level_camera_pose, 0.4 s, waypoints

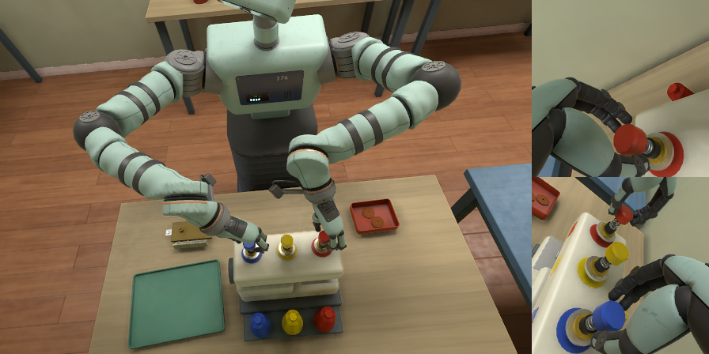R -74 637 245, -2 100 0, 96 2 -29, 33, tips 13 16 104, 20 63 106, 5 63 106. L 96 640 258, -1 100 0, -54 0 84, 34, tips 13 -16 104, 20 -62 106, 6 -62 105. Base. Camera 903, -5 83 55, 100 6 0
R481659311498600500596502471033t500500500i500500500m500500500 L524660314499600500446500584034t500500500i500500500m500500500 B500500500

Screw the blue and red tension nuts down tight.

R482659311500600500587500550034 L524660315500600501401500517034
